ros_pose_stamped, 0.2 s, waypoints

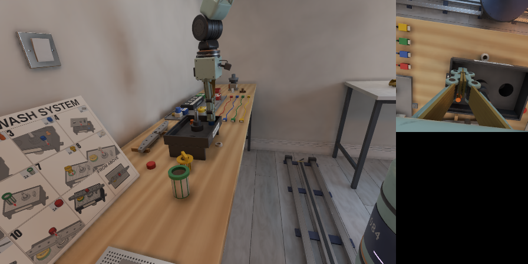R 631 -333 899, 0 0 -100, 0 100 0, 0. Base. Camera 427 439 1162, 30 -87 -39, -95 -30 -7
pose: {position: {x: 0.6306, y: -0.3326, z: 0.8990}, orientation: {x: 0.001, y: 1.000, z: -0.001, w: 0.001}}
gripper: {position: 0.0000}
base: {forward: 0.0000, left: 0.0000, turn_left: 0.000}

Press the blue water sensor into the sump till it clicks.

pose: {position: {x: 0.6306, y: -0.3326, z: 0.8890}, orientation: {x: 0.001, y: 1.000, z: 0.000, w: 0.001}}
base: {forward: 0.0000, left: -0.0002, turn_left: 0.000}
